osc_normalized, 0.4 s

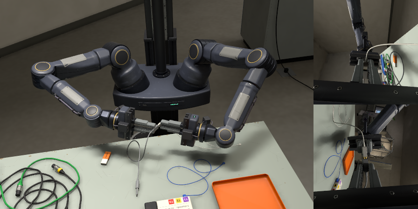R 521 -22 938, 25 96 -7, -22 13 97, 13. L 491 21 926, -27 -96 6, 21 -12 -97, 9. Camera 1427 64 1749, -79 -5 -61, -2 100 -6

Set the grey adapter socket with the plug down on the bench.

[0.000, 0.000, 0.000, 0.000, 0.000, 0.000, 0.99, 0.011, -0.005, 0.000, 0.000, 0.000, 0.000, 1.00]
